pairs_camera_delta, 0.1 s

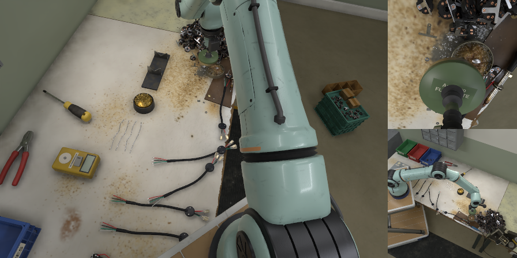R 52 -262 918, -2 54 84, 92 -32 23, 0. Camera 1511, 8 -52 -85

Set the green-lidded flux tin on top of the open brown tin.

position x=+25 y=+4 z=+22 rotation rx=-0.9 ry=+1.8 rz=-1.2
